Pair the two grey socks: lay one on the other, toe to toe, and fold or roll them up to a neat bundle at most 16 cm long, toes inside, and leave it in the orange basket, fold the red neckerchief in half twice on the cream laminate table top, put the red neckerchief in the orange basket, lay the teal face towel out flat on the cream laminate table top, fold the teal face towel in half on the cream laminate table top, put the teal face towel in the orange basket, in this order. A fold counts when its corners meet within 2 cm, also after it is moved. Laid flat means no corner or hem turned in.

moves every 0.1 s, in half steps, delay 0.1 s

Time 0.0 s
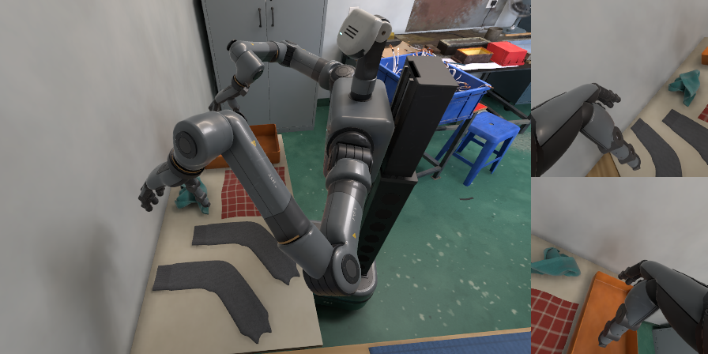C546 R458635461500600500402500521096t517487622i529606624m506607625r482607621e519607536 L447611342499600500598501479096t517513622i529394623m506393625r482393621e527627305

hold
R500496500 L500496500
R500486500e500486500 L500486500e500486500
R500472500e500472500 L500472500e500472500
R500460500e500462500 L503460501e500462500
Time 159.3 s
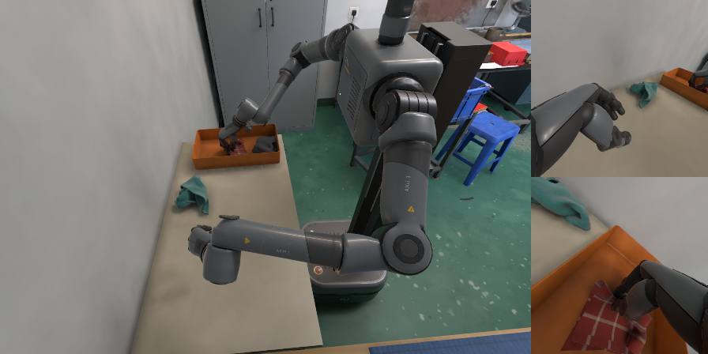C546 R449690481501600500400501493000t516536623i524552625m506553626r487549621e536611542 L456661351518577562596499473033t517478624i526429625m506429625r485428621e560618312

R493502500t501481501i502523500m500521500r498527501
R493502500t501475501i503526499m500524499
R493500500501500502500t500474501i502523499m500517499r499512498
R493500500t500489499i501511499m500509499r499508498
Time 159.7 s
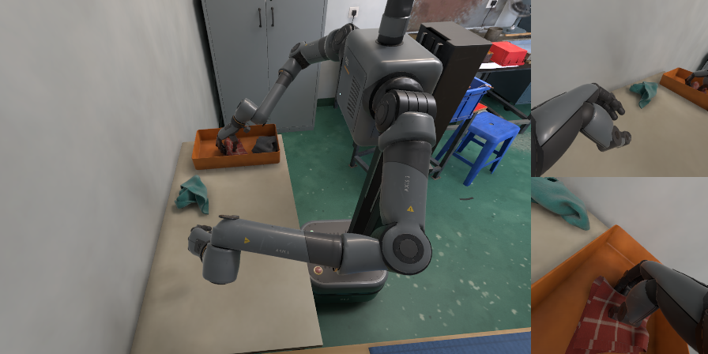C546 R448690481501600500400501493030t517524624i526570625m506571626r485572623e535612542 L456661351518577562596499473033t517478624i526429625m506429625r485428621e560618312

R493498500i500503500
R494498499t500501500
R494500499
R493502500
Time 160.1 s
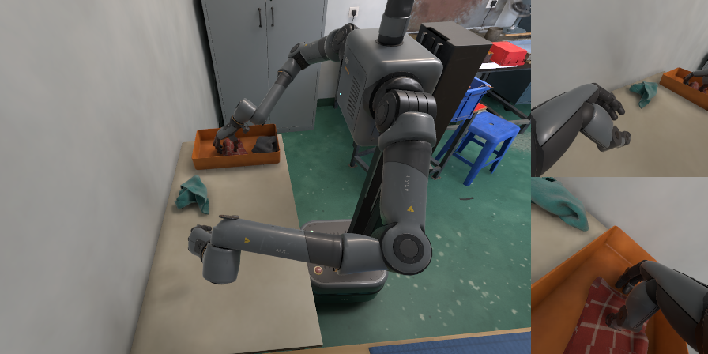C546 R447690481500600501400500493050t517513623i527580625m506580625r484580621e534612541 L456661351518577562596499473033t517478624i526429625m506429625r485428621e560618312

R493502500
R496504500
R496506500
R494506499
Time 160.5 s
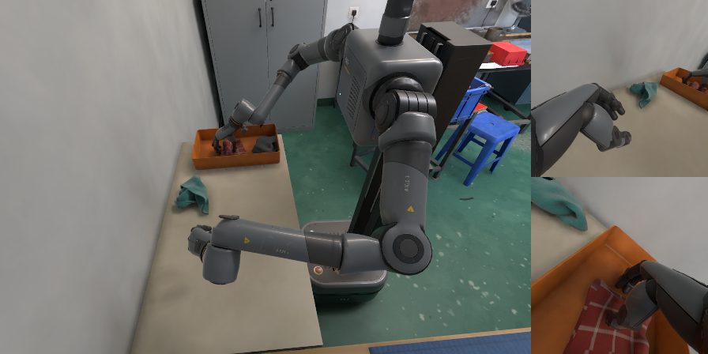C546 R445691481500600501400500493050t517513624i527580625m506580625r484580621e534613540 L456661351518577562596499473033t517478624i526429625m506429625r485428621e560618312

R493508500
R493508500t501502500
R494506502t501503500
R494506502t501504500
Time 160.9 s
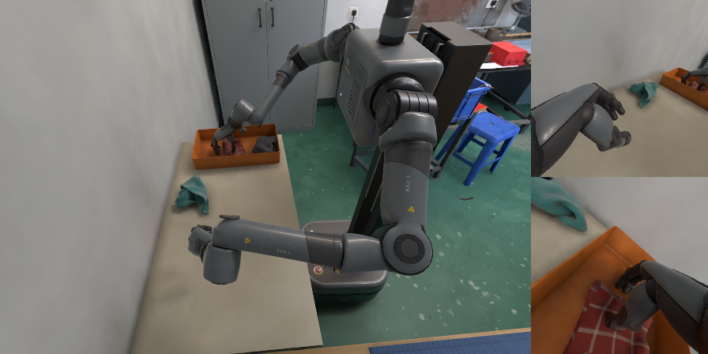C546 R444691481500600501400500493052t516511624i527580625m506580625r484580621e533613540 L456661351518577562596499473033t517478624i526429625m506429625r485428621e560618312

R491506501t501505500
R493506500
R496506500t501505500
Rt501505500
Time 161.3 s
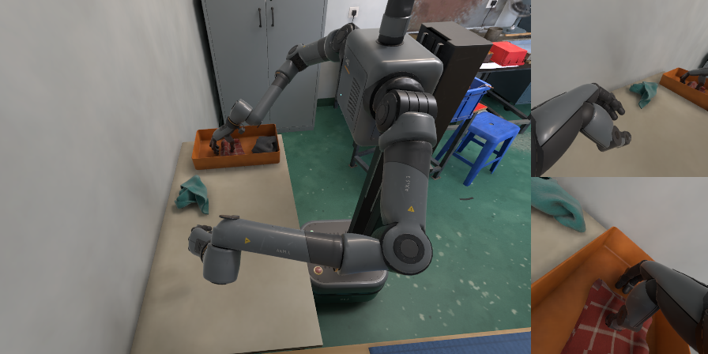C546 R443691481500600501400501493051t517512624i527579625m506580625r484580621e532613539 L456661351518577562596499473033t517478624i526429625m506429625r485428621e560618312

hold
hold
R500492500
R503482501
R511476495t500501500
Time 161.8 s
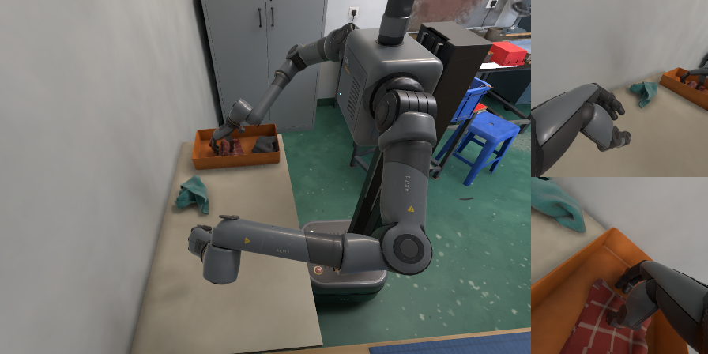C546 R443690481500600501400500493047t517516624i527579625m506580625r484580621e532613539 L456661351518577562596499473033t517478624i526429625m506429625r485428621e560618312

R524478490t500498500
R529492489t500497500
R524508490
R513518494
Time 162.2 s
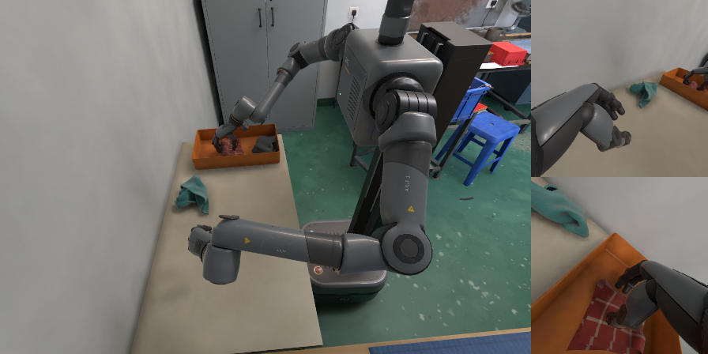C546 R447687479500600501400500493048t517515624i527579625m506580625r484580621e534611541 L456661351518577562596499473033t517478624i526429625m506429625r485428621e560618312

R505522497
R500514500
hold
hold
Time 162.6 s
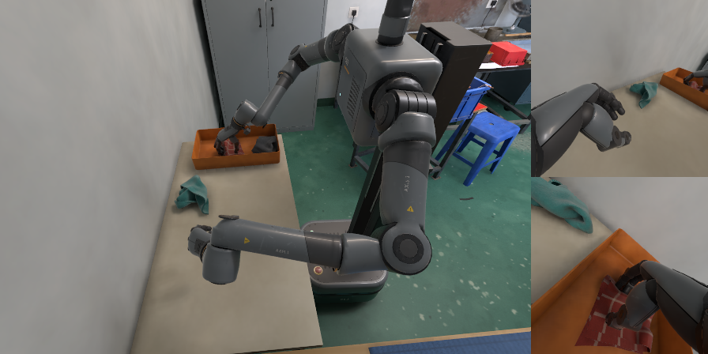C546 R448690478500600501400500493049t517514624i527579625m506580625r484580621e535614540 L456661351518577562596499473033t517478624i526429625m506429625r485428621e560618312

hold
R500502500
R499506498
R500508500
R500508500
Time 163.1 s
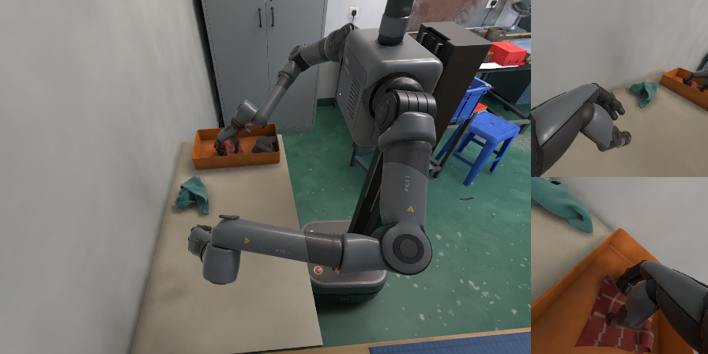C546 R448691478500600501400500493049t517514624i527579625m506580624r484580621e534614540 L456661351518577562596499473033t517478624i526429625m506429625r485428621e560618312

R502510499
R502510499499500498500
Ri500501500
hold
